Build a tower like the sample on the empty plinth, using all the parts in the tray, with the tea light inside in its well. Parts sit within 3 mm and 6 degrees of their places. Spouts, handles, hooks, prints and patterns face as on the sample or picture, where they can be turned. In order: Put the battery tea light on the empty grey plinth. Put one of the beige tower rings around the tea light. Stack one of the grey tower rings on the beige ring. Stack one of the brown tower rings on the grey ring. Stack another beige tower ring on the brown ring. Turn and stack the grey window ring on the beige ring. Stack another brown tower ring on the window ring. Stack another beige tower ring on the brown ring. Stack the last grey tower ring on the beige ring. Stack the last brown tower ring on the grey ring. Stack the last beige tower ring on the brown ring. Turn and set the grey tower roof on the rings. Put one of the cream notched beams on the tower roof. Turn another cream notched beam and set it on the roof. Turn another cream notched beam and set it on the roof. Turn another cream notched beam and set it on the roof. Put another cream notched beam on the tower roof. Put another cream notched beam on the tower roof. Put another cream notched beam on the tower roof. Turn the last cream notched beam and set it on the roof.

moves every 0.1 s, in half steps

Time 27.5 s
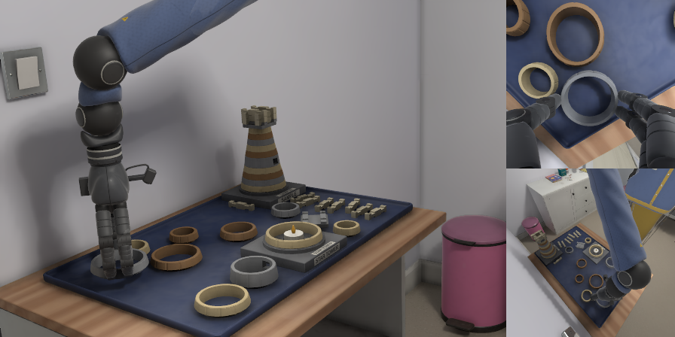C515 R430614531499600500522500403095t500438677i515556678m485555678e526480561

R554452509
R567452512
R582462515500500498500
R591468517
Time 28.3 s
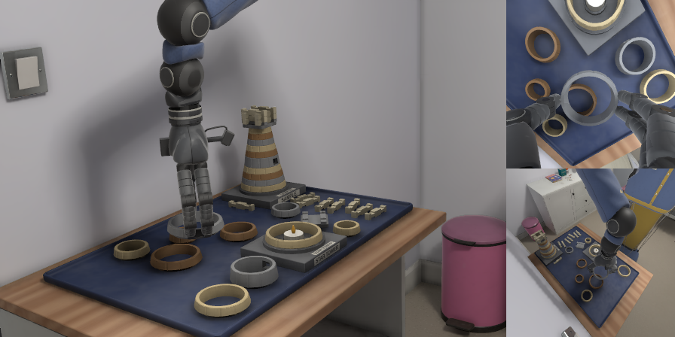C515 R469600539499600500521501402095t500438677i515556678m485555678e548464592

R599486517500502498500
R599486519
R599490517e559486549
R596494515
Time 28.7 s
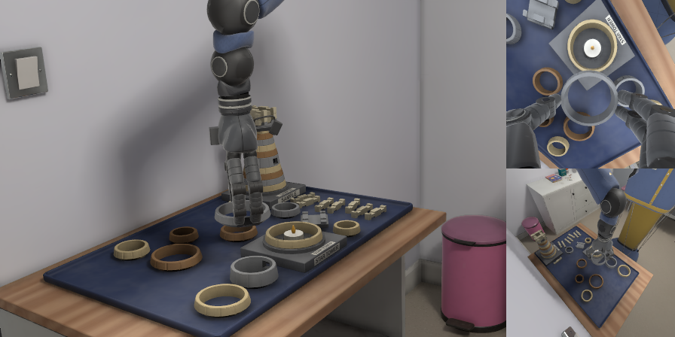C515 R491598544499600500520501402095t500438677i515556678m485555678e562460605

R590504515
R584516516
R569522512
R553522507500502498500e528514522
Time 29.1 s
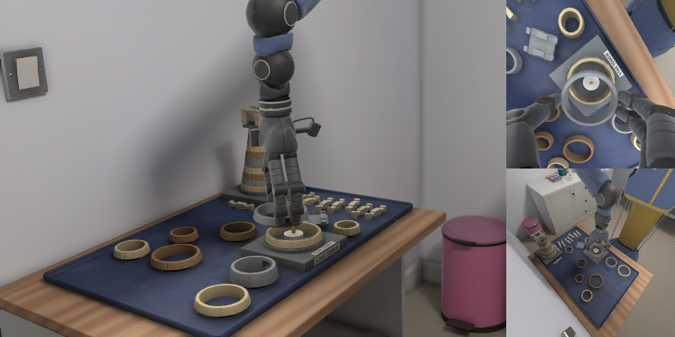C515 R508602548499600500520500402095t500438677i515556678m485555678e574462614

R536520504
R521516503
R510508500
hold
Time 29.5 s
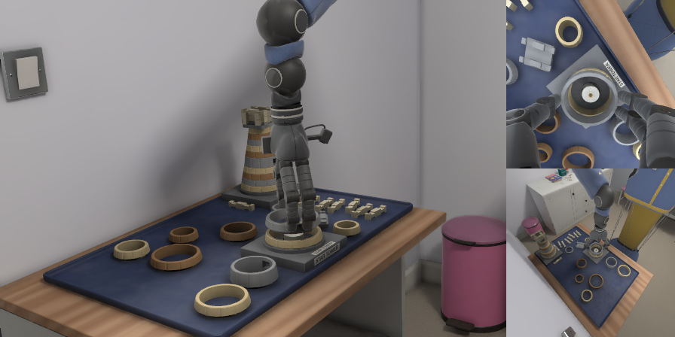C515 R512605549500600500519500402095t500438677i515556678m485555678e576463616

hold
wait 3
R501506496500504500500
R501514496500506500500
R501514496
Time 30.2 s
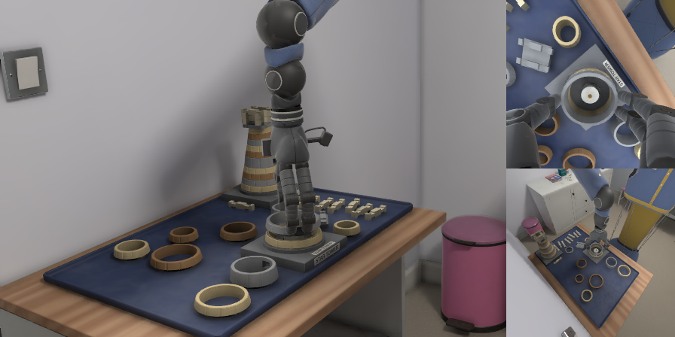C515 R512607549500600500517500401095t500438677i515556678m485555678e576465616

R501510496
R501508498
R500506498
R500502498
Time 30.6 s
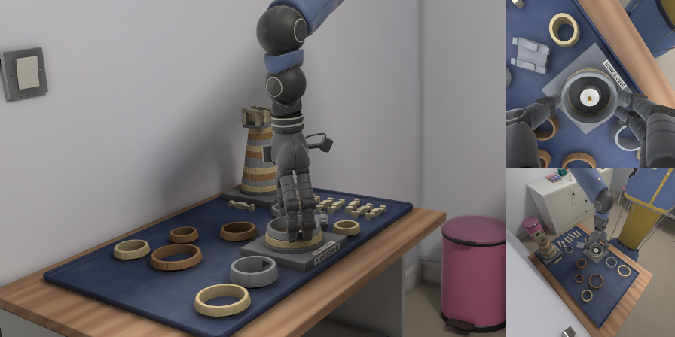C515 R512609548500600500517500401095t500438677i515556678m485555678e575467616

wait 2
Rt500508500i500494500m500494500
R500496498t500503500i500498500m500498500
Rt500499500i500501500m500501500
Rt500498500i500502500m500502500
Rt500497500i500503500m500503500
Rt500496500i500504500m500504500
Ri500506500m500507500
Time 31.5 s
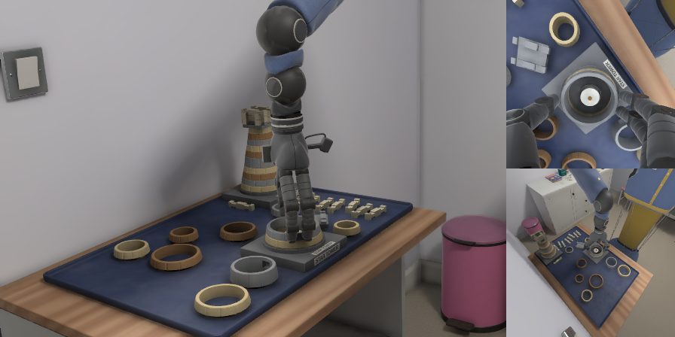C515 R512609549500600500517500401102t500434677i515559678m485558678e575467616

Rt500499500i500505500m500506500
Rt500501500
R500496498
R497488497
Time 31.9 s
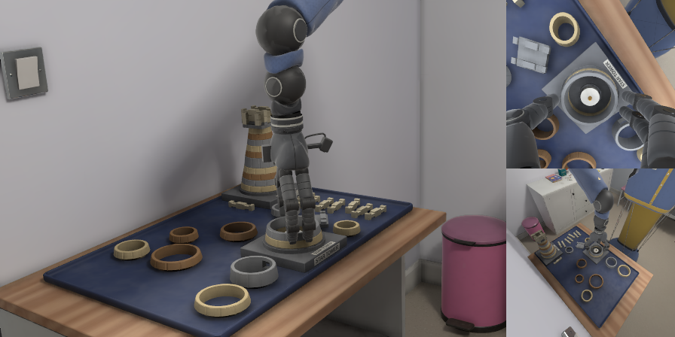C515 R512609549500600500517500401107t500434677i515563678m485564678e575467616

R491482496
R476478496
R460478495t500502500i500499500m500499500e477486481
R441478496502502500500
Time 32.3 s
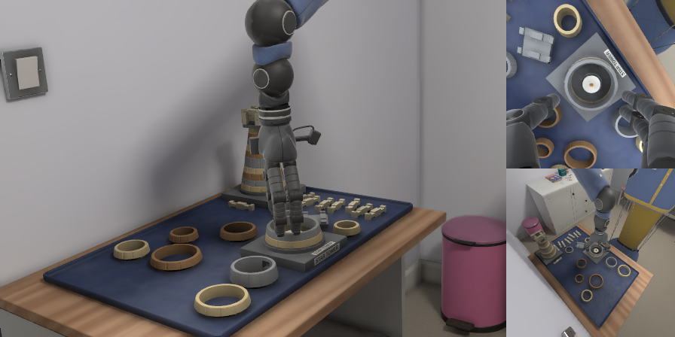C515 R506605548500600500517500401107t500434677i515563678m485564678e573464614

R426482493
R412490493
R402498493500500500500
R397506492e439514451
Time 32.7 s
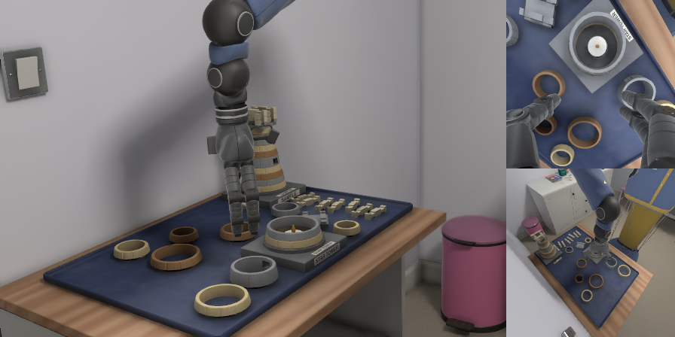C515 R484603547501600500516500401105t500436677i515563678m485563678e562465605

R397510492
R401512491
R410514493
R424514494
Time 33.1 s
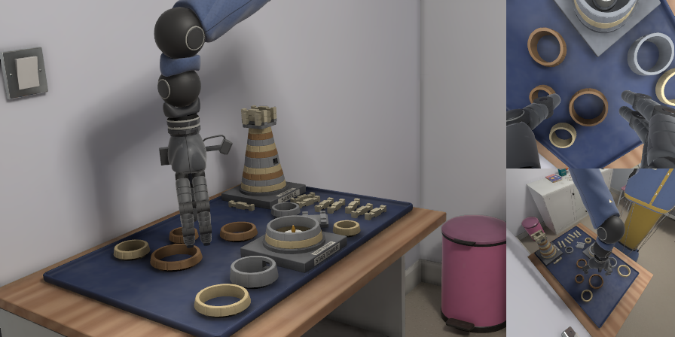C515 R463607545501600500516500401105t500436677i515563678m485563678e548469593

R441514494
R460510495
R477508497
R489504497e491504490
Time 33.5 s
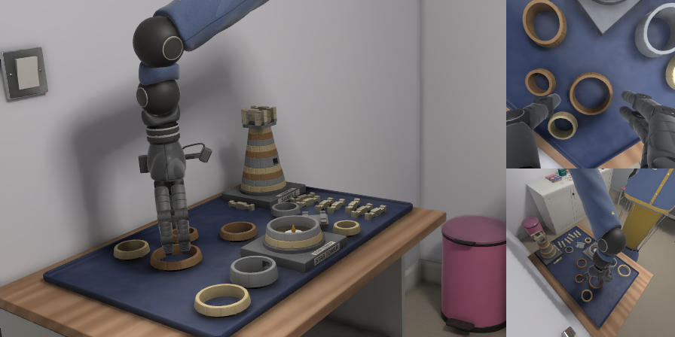C515 R455610545500600500516500401105t500436677i515563678m485563678e543473587

hold
hold
hold
hold
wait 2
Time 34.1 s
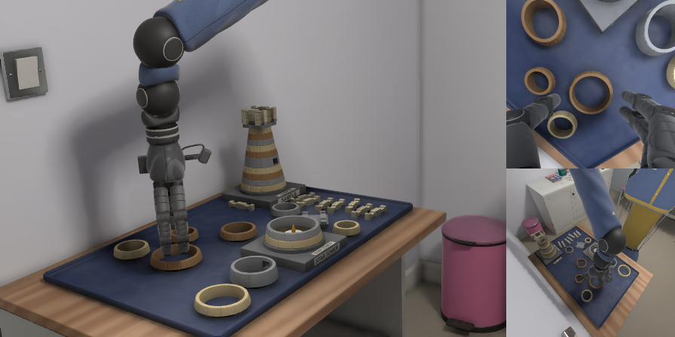C515 R455610544500600500516500401105t500436677i515563678m485563678e542472586

hold
hold
R500508498
R500518498
R501528498
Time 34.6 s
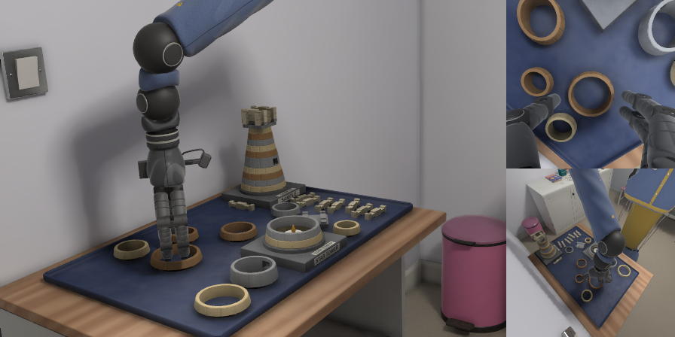C515 R454613545500600500516500401105t500436677i515563678m485563678e542474586

R502530500
R501526498
R500516498500502500500t500503500i500496500m500496500
R500508498t500511500i500489500m500489500
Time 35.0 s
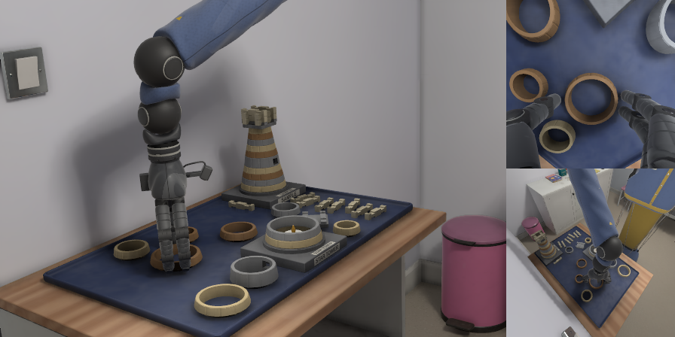C515 R455618545500600500515500401101t500438677i515561678m485561678e541478586

Rt500502500i500498500m500498500
Rt500499500i500498500m500498500
Rt500499500i500495500m500495500
Rt500502500i500495500m500495500
Rt500505500i500496500m500496500
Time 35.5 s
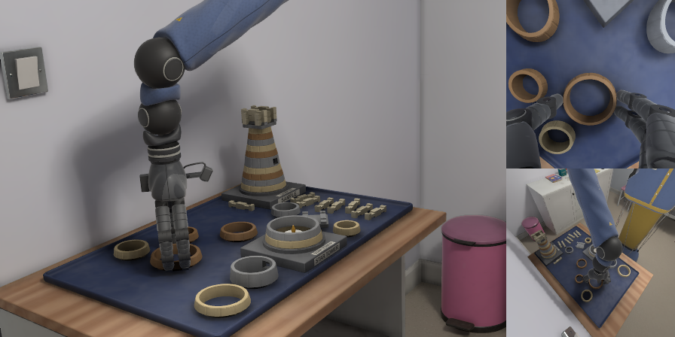C515 R455619545500600500515500401090t500441677i515554678m485554678e541479586

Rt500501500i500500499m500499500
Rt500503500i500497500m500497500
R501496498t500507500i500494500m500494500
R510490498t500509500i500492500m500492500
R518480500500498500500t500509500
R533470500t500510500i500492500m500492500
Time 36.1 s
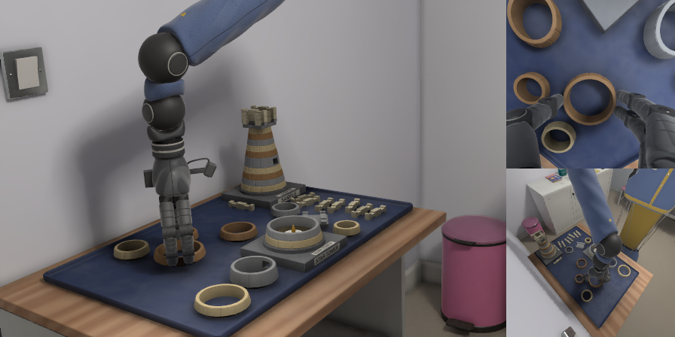C515 R456617545500600500516500401088t500442677i515552678m485552678e542477587

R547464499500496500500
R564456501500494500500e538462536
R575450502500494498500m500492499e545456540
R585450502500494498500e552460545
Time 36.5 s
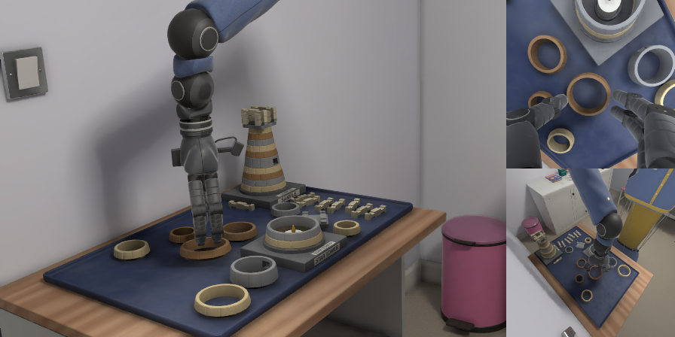C515 R472606546499600500520500402074t500450677i515546678m485546678e551468596

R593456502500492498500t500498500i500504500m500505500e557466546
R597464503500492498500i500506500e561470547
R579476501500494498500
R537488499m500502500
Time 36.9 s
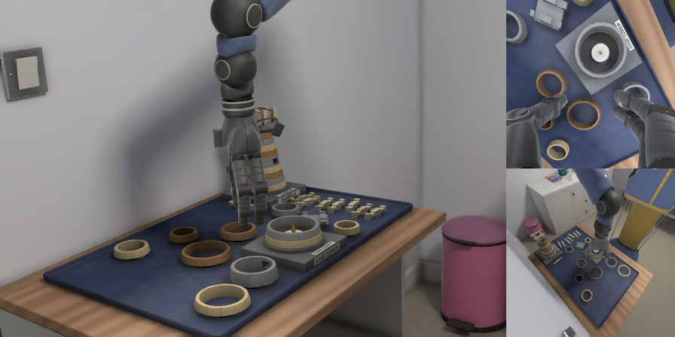C515 R489600547499600500525501403081t500447677i515551678m485551678e564460606

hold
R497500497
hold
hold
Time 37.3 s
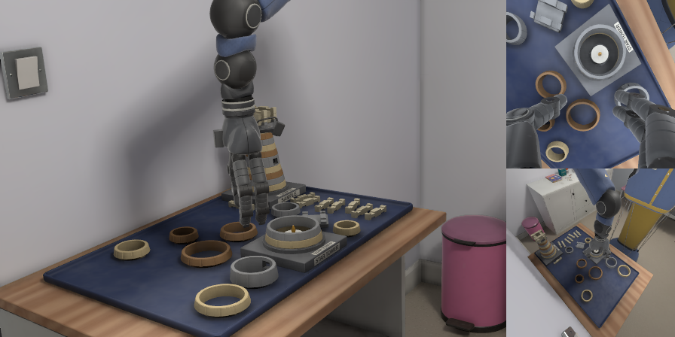C515 R490600547500600500525500403082t500447677i515551678m485552678e564460606

hold
hold
hold
R491502496t500496500i500505500m500504500
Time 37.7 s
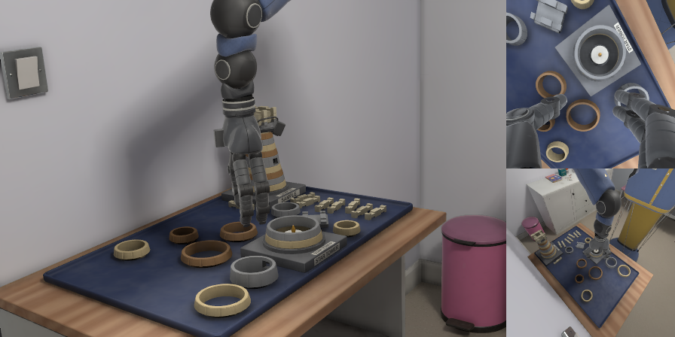C515 R490600547500600500525500403082t500447677i515551678m485552678e564460606

R481506497t500489500i500512500m500511500
R470510497500498500500
R460514495500496500500
R450520496
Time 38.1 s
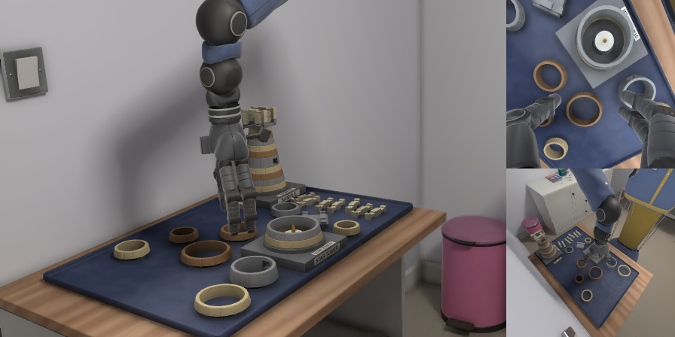C515 R484603547501600500526500404103t500437677i515562678m485562678e560463603

R441524496500496502500
R446522497
R456516496500498502500
R470512495e476512479
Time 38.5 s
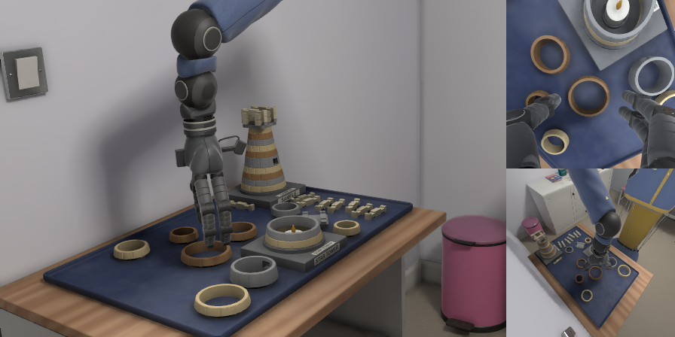C515 R471608546500600499529499404104t500436677i515563678m485562678e552468597

R481510497502498501500
R489502499
hold
hold
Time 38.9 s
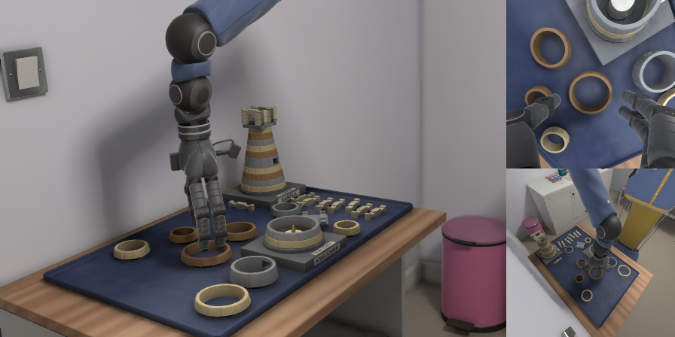C515 R469609546500600500529500404104t500436677i515563678m485562678e550468595

hold
hold
hold
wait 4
R500508498
